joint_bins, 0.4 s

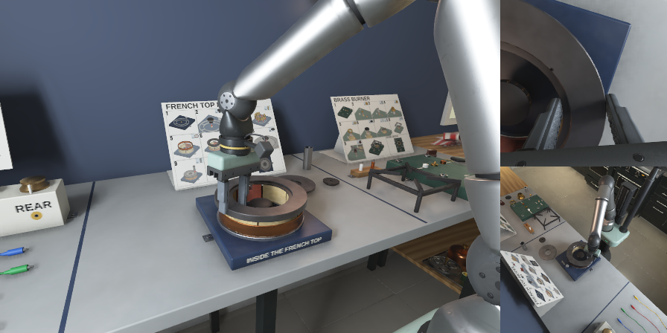R joints 7 21 37 111 -11 52 15, 451 194 955, -2 6 -100, -34 94 6, 45. Torso joints 474. Base. Camera -40 387 1236, 85 -40 -34, -43 -90 1

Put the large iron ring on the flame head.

128 127 128 128 128 128 127 139 128 128 128 128
